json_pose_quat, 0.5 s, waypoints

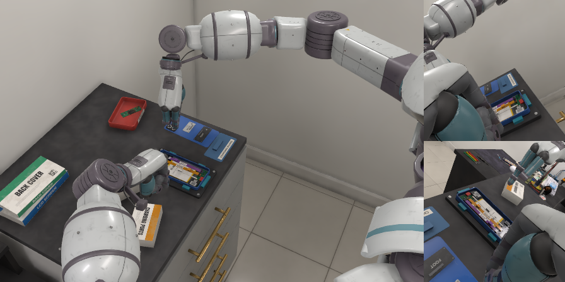R 773 -173 955, 0 -1 -100, -31 95 -1, 0, tips 21 47 154, 25 67 155, 8 55 83. L 664 63 980, -9 -28 -96, -3 96 -28, 0, tips 30 -55 100, 26 -60 154, 8 -54 93. Base. Camera 218 628 1911, 32 -60 -73, -88 -47 0
{"right": {"position": [0.773, -0.173, 0.955], "rotation": [0.000, -0.154, 0.988, -0.004], "gripper": 0.000, "thumb": [0.021, 0.047, 0.154], "index": [0.025, 0.067, 0.155], "middle": [0.008, 0.055, 0.083]}, "left": {"position": [0.664, 0.063, 0.980], "rotation": [0.044, 0.009, -0.989, 0.140], "gripper": 0.000, "thumb": [0.030, -0.055, 0.100], "index": [0.026, -0.060, 0.154], "middle": [0.008, -0.054, 0.093]}, "base": [0.000, 0.000, 0.000]}

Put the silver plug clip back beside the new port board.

{"right": {"position": [0.707, -0.125, 0.956], "rotation": [-0.002, -0.074, 0.997, 0.001], "gripper": 0.001, "thumb": [0.022, 0.051, 0.152], "index": [0.026, 0.062, 0.154]}, "left": {"position": [0.643, 0.063, 0.979], "rotation": [0.048, 0.009, -0.989, 0.141], "index": [0.026, -0.059, 0.154], "middle": [0.009, -0.054, 0.093]}}
